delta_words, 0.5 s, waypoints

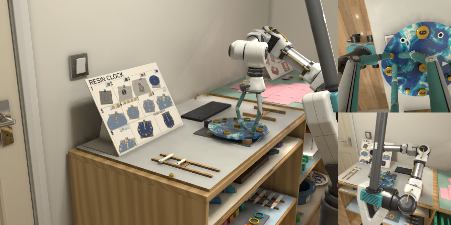R 317 517 1444, -2 100 -3, -30 2 95, 24, tips 0 -18 199, 16 9 200, -16 9 199. Base. Camera 1418, 0 30 95, 100 0 0

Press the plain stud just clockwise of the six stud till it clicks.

R left 2 down 17 away 6 tipaway 2 tipright 1 open 1t500500500i500500499m501499500 B500500500
